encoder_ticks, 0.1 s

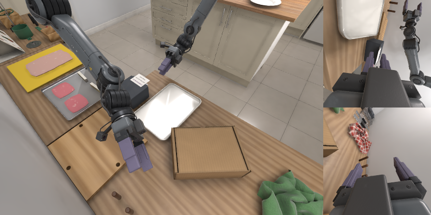R joints 6 22 -64 78 29 7 -46, 469 -14 1043, 84 51 -18, 29 -16 94, 94. L joints -48 1 -33 58 1 59 68, -24 -12 949, 83 -48 -27, 24 -14 96, 22. Torso joints 741. Base. Camera 587 54 1446, -61 -7 -79, -10 99 -1
2119,2295,1323,2934,2379,2128,1527,94,1501,2063,1678,2704,2064,2718,2819,22,741,0,0,2048

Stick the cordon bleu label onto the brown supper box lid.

2118,2292,1322,2933,2380,2129,1526,94,1499,2065,1679,2706,2064,2718,2819,22,741,4,-43,2005
